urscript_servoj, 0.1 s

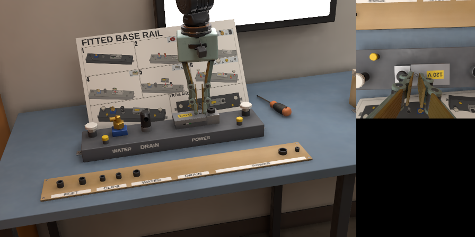R joints 68 50 86 0 44 31, 363 -823 100, 0 0 -100, 99 -16 0, 14. Torso joints 152. Base. Camera 604 395 677, -12 -89 -45, -98 17 -6
servoj([1.1864, 0.8727, 1.4941, 0.0003, 0.7761, 0.5489])
rq_move(235)
set_torso([0.152])
set_base([0.000, 0.000, 0.0000])

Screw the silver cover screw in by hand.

servoj([1.1833, 0.8731, 1.4907, -0.0003, 0.7792, 0.2034])
set_base([0.000, 0.000, -0.0001])
